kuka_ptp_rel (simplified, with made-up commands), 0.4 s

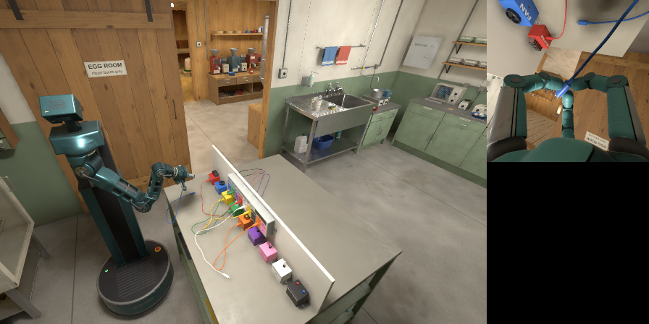R joints -63 34 125 28 -105 -131, 143 460 1088, -60 42 -68, -60 -80 3, 14, tips 0 -17 136, 12 7 136, -12 7 136. Torso joints 644. Base. Camera 1259 188 1943, -71 44 -56, 51 86 3

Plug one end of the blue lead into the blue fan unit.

PTP_REL {A1 -8.83, A2 0.06, A3 -7.13, A4 -22.04, A5 -0.45, A6 -3.64}
GRIP(0.0)
